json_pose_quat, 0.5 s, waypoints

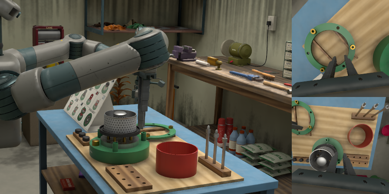R 566 -89 225, -1 0 -100, -8 -100 0, 22. L 694 209 61, 0 0 -100, -53 -85 0, 33. Base. Camera -115 -1632 646, 40 89 -22, 92 -40 4
{"right": {"position": [0.566, -0.089, 0.225], "rotation": [0.002, -0.999, 0.039, 0.004], "gripper": 0.022}, "left": {"position": [0.694, 0.209, 0.061], "rotation": [0.001, -0.962, 0.274, 0.000], "gripper": 0.033}, "base": [0.000, 0.000, 0.000]}

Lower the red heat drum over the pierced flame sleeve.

{"right": {"position": [0.650, -0.137, 0.135], "rotation": [0.002, -1.000, -0.001, 0.001]}}
